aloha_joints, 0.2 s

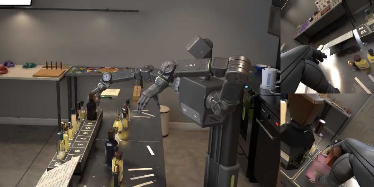R joints 103 80 -125 46 140 -46 -33, 476 -680 1070, 9 21 -97, 96 -27 3, 40, tips 13 12 104, 17 65 105, 4 65 105, -11 66 102, -24 68 92. L joints -18 136 44 123 102 -61 66, 447 170 1308, 0 0 -100, -100 0 0, 81, tips 13 10 103, 18 -89 104, 3 -89 105, -11 -90 102, -24 -88 86. Torso joints 838. Base. Camera 1060 1531 1810, -37 -89 -28, -92 38 2
[-0.305, 2.381, 0.763, 2.151, 1.779, -1.057, 1.156, 1.00, 0.013, 0.010, 0.103, 0.018, -0.089, 0.104, 0.003, -0.089, 0.105, -0.011, -0.090, 0.102, -0.024, -0.088, 0.086, 1.799, 1.393, -2.178, 0.802, 2.442, -0.811, -0.579, 0.50, 0.013, 0.012, 0.104, 0.017, 0.065, 0.105, 0.004, 0.065, 0.105, -0.011, 0.066, 0.102, -0.024, 0.068, 0.092, 0.838, 0.000, 0.000, 0.000]

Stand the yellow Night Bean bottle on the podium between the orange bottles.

[-0.305, 2.380, 0.763, 2.151, 1.779, -1.057, 1.156, 1.00, 0.013, 0.010, 0.103, 0.018, -0.089, 0.104, 0.003, -0.089, 0.105, -0.011, -0.090, 0.102, -0.024, -0.088, 0.086, 1.832, 1.401, -2.179, 0.814, 2.403, -0.824, -0.554, 0.52, 0.013, 0.012, 0.104, 0.017, 0.067, 0.105, 0.004, 0.067, 0.105, -0.011, 0.067, 0.102, -0.024, 0.069, 0.092, 0.838, 0.000, 0.000, 0.000]
